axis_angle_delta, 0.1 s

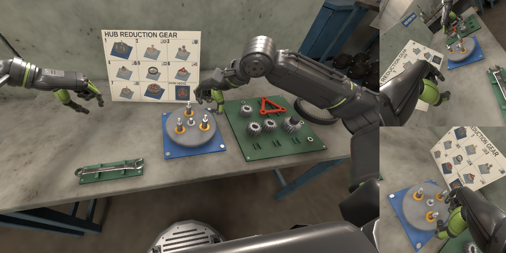R 457 -126 133, -11 8 -99, 86 50 -6, 29, tips 16 16 107, 16 78 108, 6 43 74, -10 40 65, -22 39 59. L 481 225 172, 6 -16 -98, -35 92 -17, 17, tips 15 -24 124, 15 -69 125, 6 -44 75, -10 -40 66, -22 -39 60. Base. Head -9 50. Camera 98 -11 489, 63 -10 -77, -16 -99 0

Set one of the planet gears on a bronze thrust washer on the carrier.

right position: 0.0 0.0 -0.1; gripper: 3.0; thumb: 0.0 -0.1 0.2; index: 0.0 0.2 0.3; middle: 0.0 0.0 0.2; ring: 0.0 0.1 0.1; little: 0.0 0.0 0.1
left position: 0.0 0.0 0.0; gripper: 1.7; thumb: 0.0 0.0 0.0; index: 0.0 0.0 0.0; middle: 0.0 0.0 0.0; little: 0.1 0.0 0.0
base: 0.0 0.0 0.0
